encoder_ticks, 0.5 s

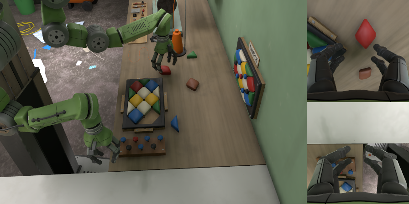R joints 0 -47 48 111 130 135 -59, 320 -195 871, 10 0 -100, -98 -16 -10, 34, tips 18 -25 146, 18 25 147, -18 25 147, -18 -25 147. L joints 31 -15 67 47 139 122 -21, 447 410 848, 2 -1 -100, 62 78 1, 74, tips 18 45 147, 18 -45 147, -18 -44 147, -18 45 147. Torso joints 737. Base. Camera 643 -774 1704, -17 72 -68, 98 17 -6
2044,1518,2593,3307,3524,3583,1372,34,18,-25,146,18,25,147,-18,25,147,-18,-25,147,2399,1879,2810,2585,3632,3436,1807,74,18,45,147,18,-45,147,-18,-44,147,-18,45,147,737,0,0,2048

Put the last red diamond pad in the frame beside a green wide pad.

2043,1509,2608,3302,3521,3587,1370,34,18,-25,146,18,25,147,-18,24,146,-18,-25,147,2464,1936,2757,2568,3710,3392,1845,75,18,45,147,18,-45,147,-18,-45,147,-18,45,147,734,0,0,2048
